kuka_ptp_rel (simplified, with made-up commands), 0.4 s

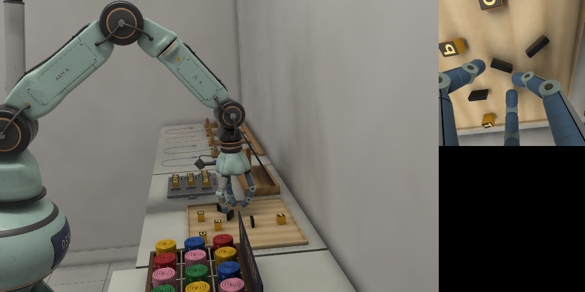R joints -5 38 94 -1 39 -44, 516 53 848, 1 0 -100, 64 77 1, 36, tips 0 -47 147, 7 4 147, -20 11 147. Torso joints 268. Base. Camera 404 -1138 1326, 6 96 -25, 99 -8 -6

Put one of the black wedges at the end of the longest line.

PTP_REL {A1 0.02, A2 1.82, A3 0.01, A4 -0.04, A5 -1.86, A6 0.03}
GRIP(35.7)
